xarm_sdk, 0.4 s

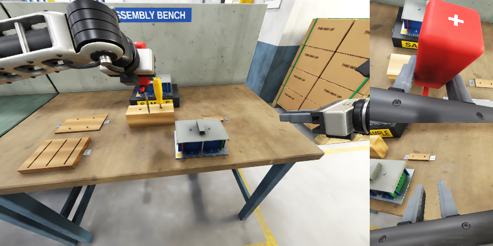R 435 -262 161, 73 42 -54, 50 -87 0, 21. L 521 151 231, 81 5 -58, 6 -100 0, 42. Base. Camera 126 4 373, 78 4 -63, 5 -100 0
right.set_servo_cartesian([435.0, -261.9, 160.5, -179.8, -57.1, 29.7])
right.set_gripper_position(162)
left.set_servo_cartesian([520.8, 151.5, 230.9, -179.8, -54.7, 3.3])
left.set_gripper_position(323)
base.move(0.0, 0.0, 0.0)

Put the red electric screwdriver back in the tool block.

right.set_servo_cartesian([434.9, -261.9, 160.7, -179.8, -57.1, 29.7])
left.set_servo_cartesian([535.3, 201.8, 221.8, -180.2, -55.1, 11.1])
left.set_gripper_position(246)
base.move(-0.1, 0.0, 0.0)
